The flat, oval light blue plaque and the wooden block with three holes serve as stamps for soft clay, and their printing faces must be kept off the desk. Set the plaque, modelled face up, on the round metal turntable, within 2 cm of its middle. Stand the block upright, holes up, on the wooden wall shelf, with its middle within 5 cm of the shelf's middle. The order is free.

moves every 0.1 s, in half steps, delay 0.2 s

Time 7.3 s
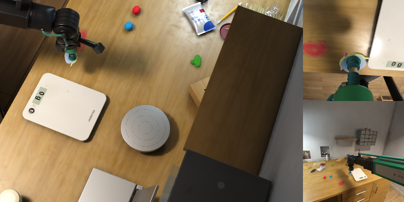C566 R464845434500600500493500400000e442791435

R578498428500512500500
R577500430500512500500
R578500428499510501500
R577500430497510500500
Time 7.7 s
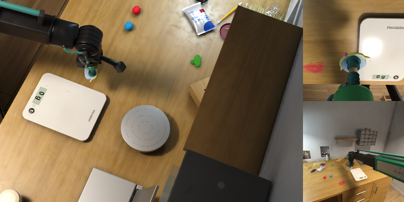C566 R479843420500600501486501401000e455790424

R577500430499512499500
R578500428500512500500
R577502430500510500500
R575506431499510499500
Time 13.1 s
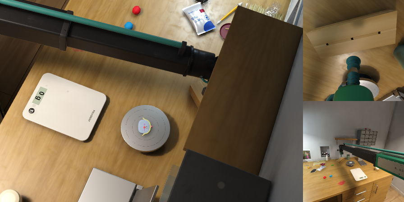C566 R567843402500600500544500410040e543793406

R500552500
R500544500
R500534500
R500522500
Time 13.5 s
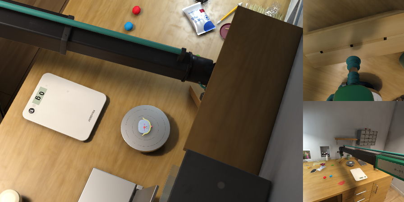C566 R567853402500600500544500410000e543802406

R500510500
hold
hold
R500496500
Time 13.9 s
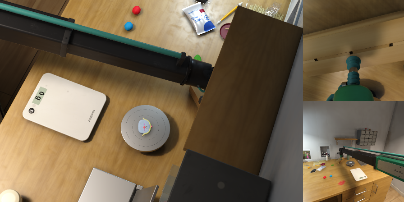C566 R567857402500600500544500410000e543804406

R500484500
R500466500
R499452499
R499446499
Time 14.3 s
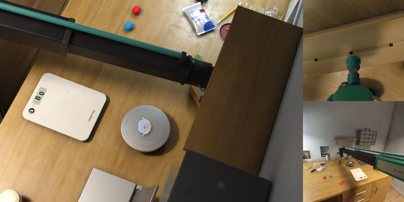C566 R567854402500600500544500410000e543801406

R500450500
R499460501
R499474501
R500486500
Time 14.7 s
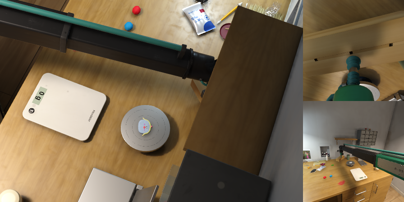C566 R567844402500600500544500410000e543792406

hold
hold
hold
R493494504
R483488508
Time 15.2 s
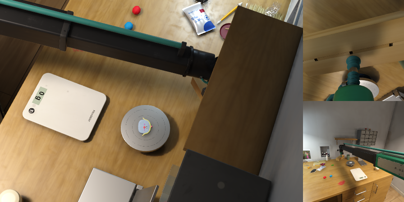C566 R567842402500600500544500410000e543791406

R465480513
R451474518
R437462523500504500500
R430452524500508500500
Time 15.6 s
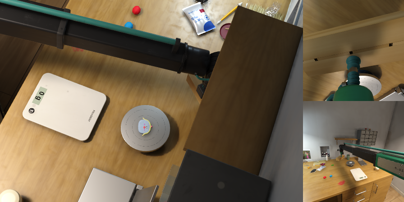C566 R560839404500600500544500410000e536788409

R425440522500514500500
R426428519500522500500
R434414511500526500500
R446408503500528500500
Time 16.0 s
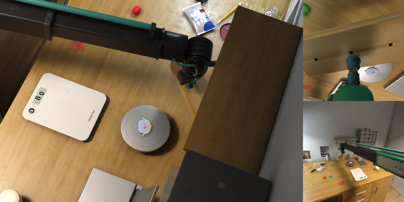C566 R544826409500600500534500406000e520776413

R459398494500528500500
R471396489500528500500
R481394482500528500500
R487396477500528500500
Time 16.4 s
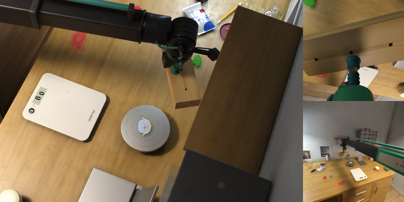C566 R535808409500600500515500401000e511763414

R490392474500530500500
R491394476500530500500
R492396477500528500500
R491394476500528500500
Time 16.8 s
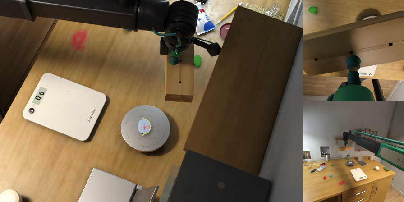C566 R532785404500600500493500400000e508742409

R490392474500528500500
R491394476500524500500
R498392474500520500500
R506396471500514500500
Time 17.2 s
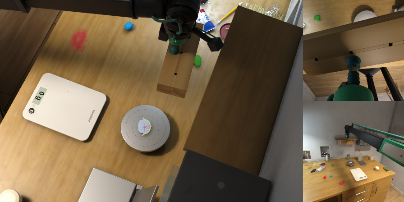C566 R530759398500600500470500405000e506716403

R524406464
R544418459500502500500
R570446458
R587474456
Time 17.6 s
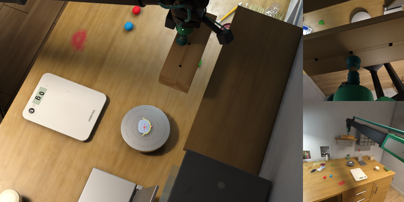C566 R535738390500600500464500407000e512698396

R597500457
R597514460
R582522468
R568528473
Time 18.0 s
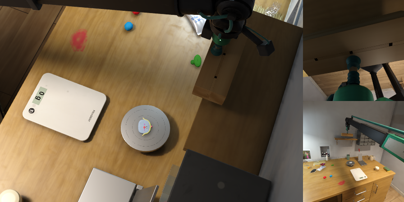C566 R553736382499600500464500407000e527695389

R548532481
R527532488
R510526496
R503518500
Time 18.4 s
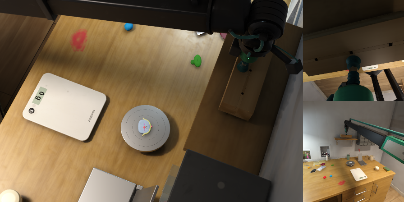C566 R566744376499600500464500407000e543702383

R500508500
hold
R499500501
hold
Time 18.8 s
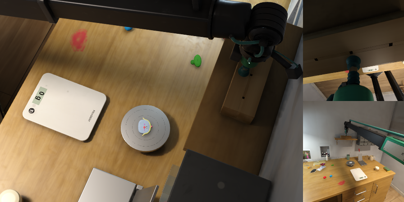C566 R567747376500600500464500407000e543704383

R499502501500500500530
hold
R500502500
hold
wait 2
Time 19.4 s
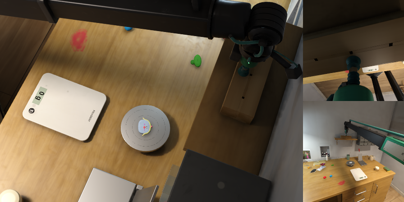C566 R567747376500600500464500407040e543705383

R500498500
R500486500
R496474501
R481458506
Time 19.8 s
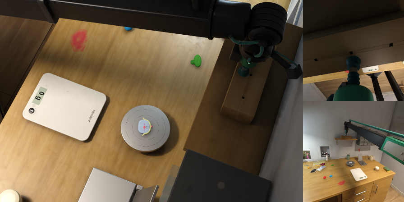C566 R567746376500600500464500407040e543703383

R461452511
R436460518
R413472523
R411482525
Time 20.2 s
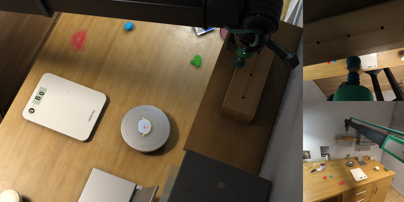C566 R558737379500600500464500407040e535695385

R424486521
R448490515
R468494510
R486498505
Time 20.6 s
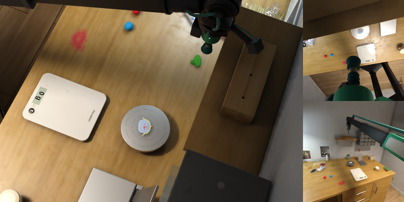C566 R542733383500600500464500407040e519693390

hold
hold
hold
hold
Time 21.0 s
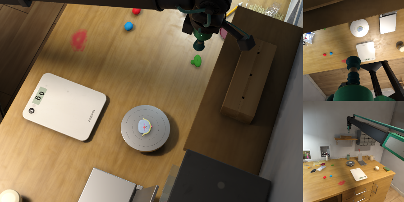C566 R540733384500600500464500407040e517693390

hold
hold
hold
hold
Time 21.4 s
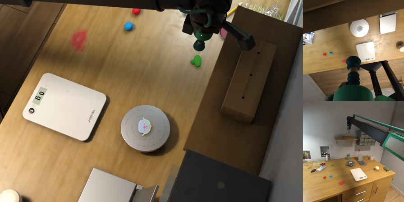C566 R540733384500600500464500407040e517693390

hold
hold
hold
hold
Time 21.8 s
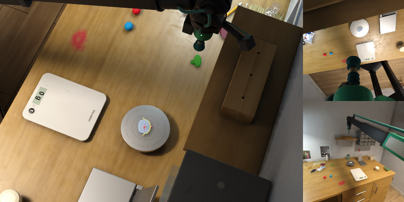C566 R540733384500600500464500407040e517693390

done
